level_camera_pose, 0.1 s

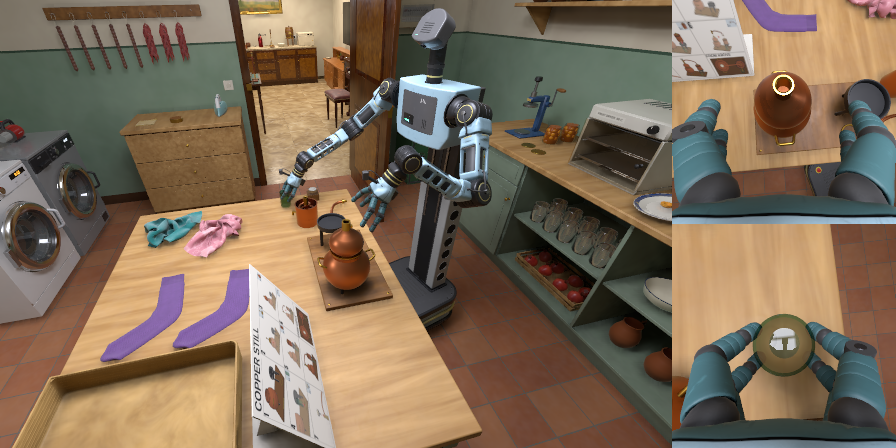R -277 806 1438, -51 85 -7, -14 0 99, 44, tips 19 -30 132, 19 30 131, -19 30 131, -19 -29 131. L 74 554 861, -60 80 -8, -14 -1 99, 112, tips 19 74 127, 19 -73 127, -19 -73 127, -19 73 127. Base. Camera 867, -1 57 82, 100 2 0
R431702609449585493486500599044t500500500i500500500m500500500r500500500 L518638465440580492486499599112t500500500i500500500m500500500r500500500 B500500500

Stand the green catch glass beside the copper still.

R431702609449585493486500599028t500503500i500500499m500498500r500499500 L518638465440580492486499599111
